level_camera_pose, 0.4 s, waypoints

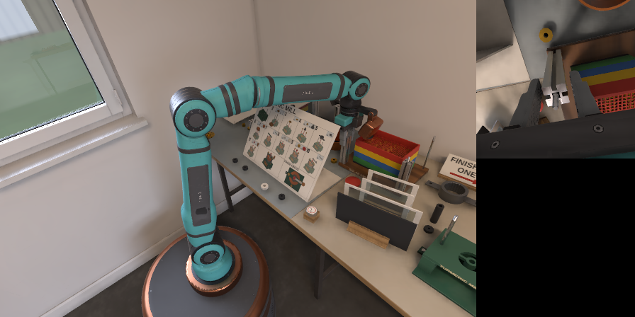R 332 622 852, 0 100 0, 81 0 59, 36. Base. Camera 754, -9 60 79, 99 15 0
R583656463500600500581500559036 B500500500

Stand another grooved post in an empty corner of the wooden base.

R583654463500600500581500559038
